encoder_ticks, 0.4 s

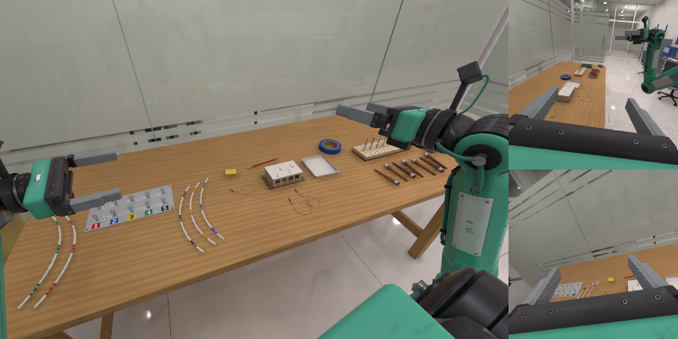R joints 2 43 59 144 -106 76 21, 408 -457 462, 99 15 -7, 13 -97 -21, 110. L joints 40 10 -12 102 97 -82 134, 577 22 366, -5 -100 -7, -99 6 -10, 110. Torso joints 647. Camera 129 -45 652, 68 -40 -61, -50 -86 0
2065,2541,2719,3686,837,2916,2284,110,2503,2156,1917,3212,3148,1119,3577,110,647

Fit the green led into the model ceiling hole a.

2065,2545,2693,3685,817,2922,2330,110,2503,2157,1916,3212,3147,1119,3578,110,647
